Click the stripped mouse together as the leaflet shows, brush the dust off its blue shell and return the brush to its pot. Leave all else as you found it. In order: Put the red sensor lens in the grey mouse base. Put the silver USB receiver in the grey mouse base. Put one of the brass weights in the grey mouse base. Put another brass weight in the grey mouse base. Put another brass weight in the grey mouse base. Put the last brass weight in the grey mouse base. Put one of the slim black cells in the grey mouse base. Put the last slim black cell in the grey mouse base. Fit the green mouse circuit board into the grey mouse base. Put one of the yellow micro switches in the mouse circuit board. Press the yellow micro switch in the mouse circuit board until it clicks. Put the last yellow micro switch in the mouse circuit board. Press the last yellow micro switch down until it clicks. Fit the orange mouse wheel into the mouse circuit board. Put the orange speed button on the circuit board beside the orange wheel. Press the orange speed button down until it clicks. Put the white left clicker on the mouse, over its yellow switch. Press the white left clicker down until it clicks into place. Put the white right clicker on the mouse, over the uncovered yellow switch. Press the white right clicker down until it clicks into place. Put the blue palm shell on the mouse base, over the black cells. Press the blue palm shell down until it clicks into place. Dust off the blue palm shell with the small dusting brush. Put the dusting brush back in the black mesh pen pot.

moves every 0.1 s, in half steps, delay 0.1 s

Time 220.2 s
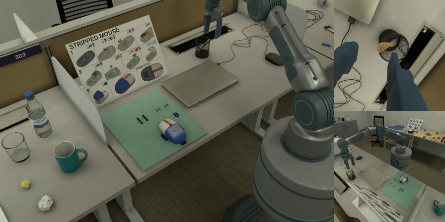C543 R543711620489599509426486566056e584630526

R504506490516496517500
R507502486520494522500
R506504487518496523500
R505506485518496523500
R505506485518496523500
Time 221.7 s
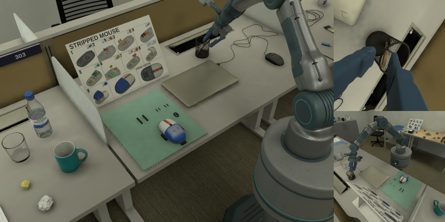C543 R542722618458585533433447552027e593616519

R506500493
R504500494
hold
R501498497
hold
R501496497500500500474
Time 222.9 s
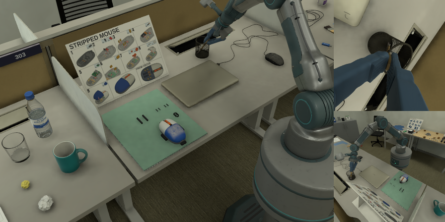C543 R543723617458585533434447552004e594616519

hold
R502494495
R506484493
R511468489
R514454486
R511442489
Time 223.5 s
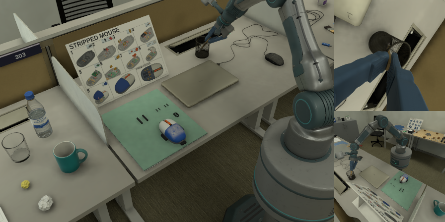C543 R545719616458585533434447552004e595613517

R504438494
R499434498
R499434498
R499432498
R499438498
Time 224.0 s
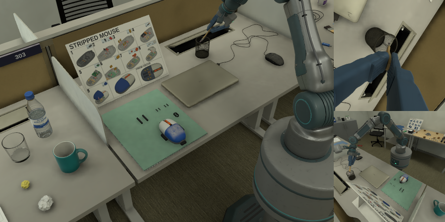C543 R546703615458585533433447552004e597607512

R499460496
R499484496
hold
hold
R500478494500498500500
R496460484501492497500
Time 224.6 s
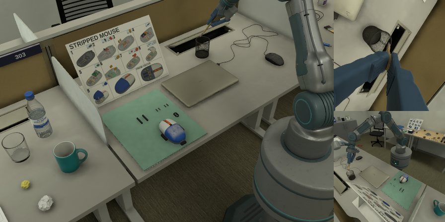C543 R545696615458585532434447552004e597604509

R487460456502476493500
R478476427502460488500
R471492404501446487500
R467502390501436487500
R465508385501432487500
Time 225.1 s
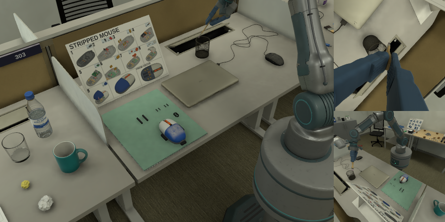C543 R540690599457588520416452527004e597598501

R467508384501432487500
R466508382500432489500
R466510382499430492500
R467510384500430494500
R468512386500430494500
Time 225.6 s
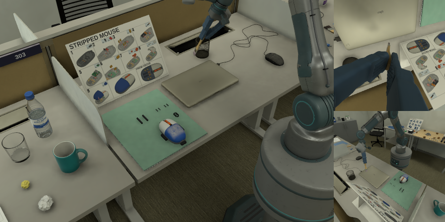C543 R532693573460592499411461476004e594594494

R468512388498432494500
R469512390497434497500
R469514390497434499500
R470514387496432500500
R469516385496432500500
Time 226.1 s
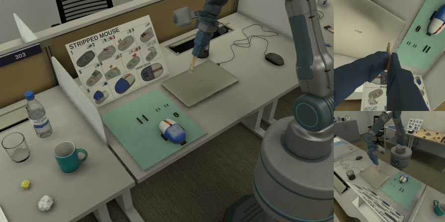C543 R523696544471593478440464429004e588592487

R470516387494432500500
R470518387493432503500
R471518389491432504500
R471520389489434504500
R471520389489434504500
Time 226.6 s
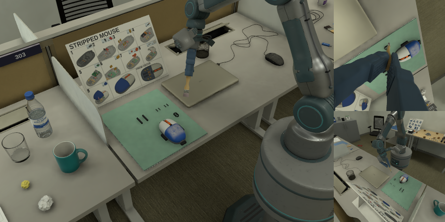C543 R514701515489592461493460408004e579593481

R471520389487434505500
R472518393487436505500
R473518401485442506500
R479520414487450505500
R488522442491468504500
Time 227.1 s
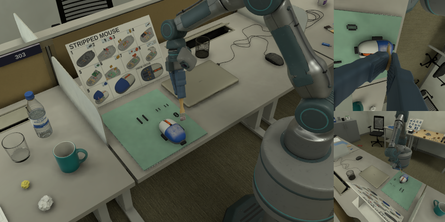C543 R506707487510587452546453425004e566597475

R494520468494482502500
R500512489
hold
hold
hold
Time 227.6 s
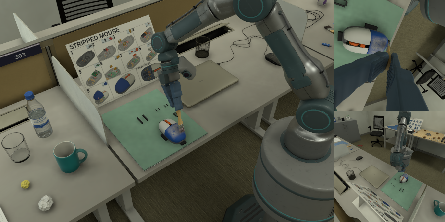C543 R504711479517585450558450436004e560600474

hold
hold
hold
R505498502
hold
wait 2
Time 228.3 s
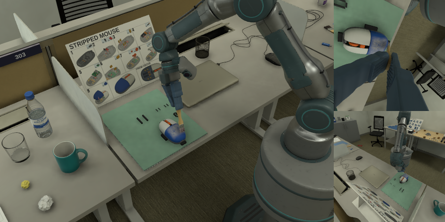C543 R504711479517585450558450435004e561600474

R501508502501500502500
R500518504501500504500
R494512511
R488498520
R482494526
R480492530
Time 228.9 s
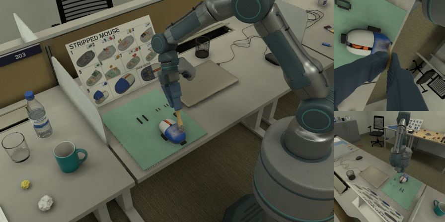C543 R503713481517585450559450436004e559602475

R480494530
R478498530
R478498530
R480496530
R485484523
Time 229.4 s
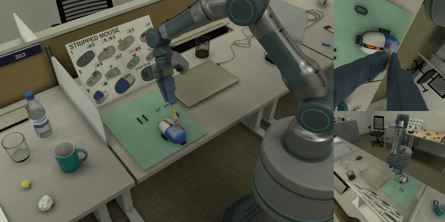C543 R497712488517585449559450436004e555607479

R497472508
R521476477
R540494450
R547508440
R540514450
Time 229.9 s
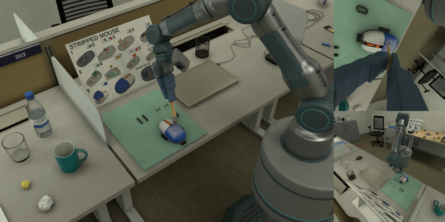C543 R499709486515586451559452435004e559603477

R526520473
R508522493
R495512509
R486498519
R482494526
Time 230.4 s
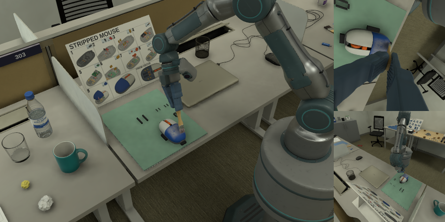C543 R503714480517585450559451436004e559601475

R480492530
R480494530
R478496530
R478498530
R478496532
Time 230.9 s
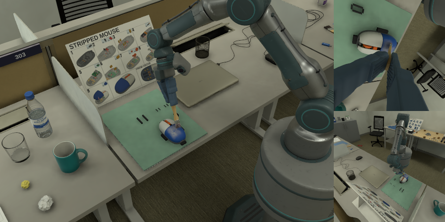C543 R498712487517585449559450436004e556605478

R485484523
R497472508
R521476477
R540492450
R545508441
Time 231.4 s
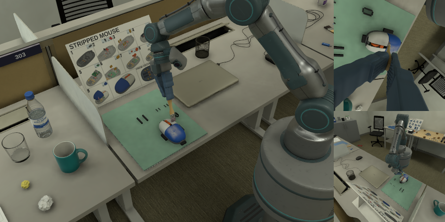C543 R496709490516586451559452435004e557605479

R540516450
R526522473
R508520493
R493510509
R488498518
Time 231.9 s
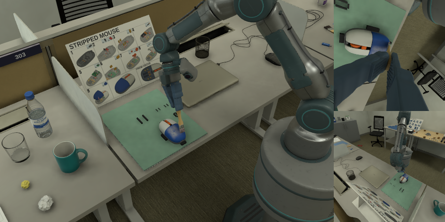C543 R504713480516586451559452435004e560601474

R482494526
R481492529
R478494530
R478496530
R478498532
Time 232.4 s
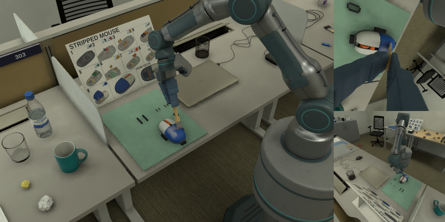C543 R500713485517585449559450436004e557605478

R478494532
R475480536
R477464533
R487468520
hold
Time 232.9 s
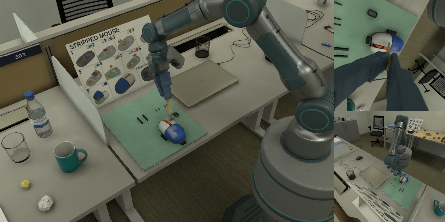C543 R493709494516586451559452435004e555608481

hold
hold
R499498475508500488500
R493500451515500477500
R490504437519498473500
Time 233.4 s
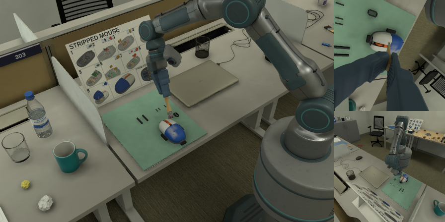C543 R492708492520586453556451433004e554609480

R493504440519500473500
R494502442518500474500
R496502441516500474500
R510508444510500483500
R528516452
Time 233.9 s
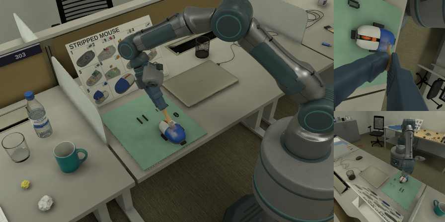C543 R489709476542585467544450426004e544613469

R526520473
R510520492
R493512509
R486498519
R484492526
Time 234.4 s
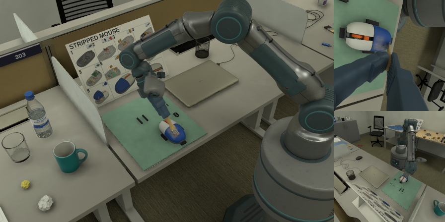C543 R492714472543584467543449426004e543613466

R481492529
R481494529
R480496530
R480498532
R480496530
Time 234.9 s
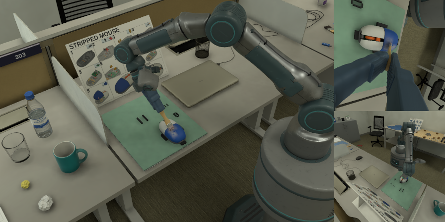C543 R487713479543584467543449426004e541618470

R487482520
R498470507
R523474476
R542494449
R547508440
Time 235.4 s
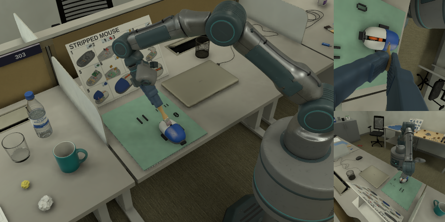C543 R487709480542585468543450425004e541617471

R540514450
R523520471
R508522493
R495512509
R487498520
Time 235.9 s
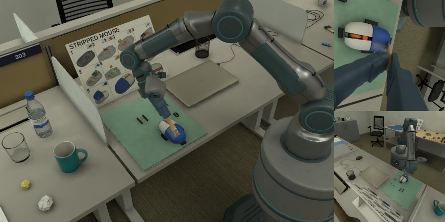C543 R493714471543584468543449425004e544612466

R484492526
R481492529
R480494530
R480496530
R480498530
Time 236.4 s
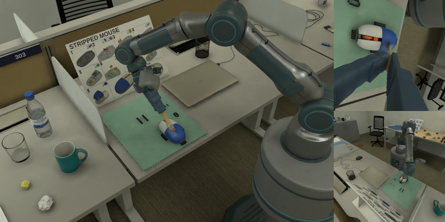C543 R488713478543584467543449426004e541617469

R481496529
R487482522
R498470507
R522474474
R542494449
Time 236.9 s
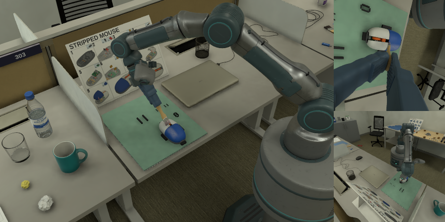C543 R484709482542585468543450425004e540620472

R547508440
R540514450
R523520471
R506522493
R495512509
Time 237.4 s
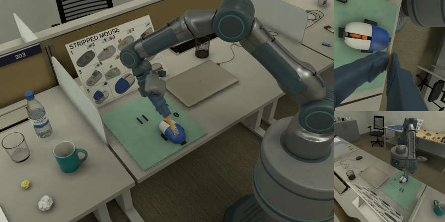C543 R493713471542585468544450425004e545611466

R488498518
R484492526
R481492529
R480494532
R481496529
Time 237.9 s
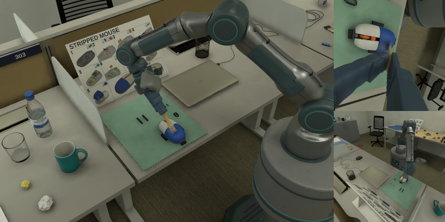C543 R489713476543584467543449426004e542615469

R480498530
R480496530
R482480526
R487462522
R494466511
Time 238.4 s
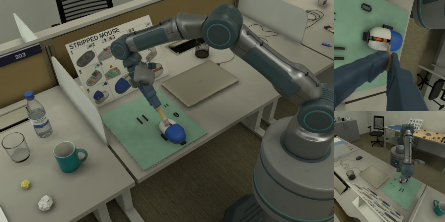C543 R483710484543584467543449425004e539621472

hold
R502498499
hold
R505496502
R511492517503510501500
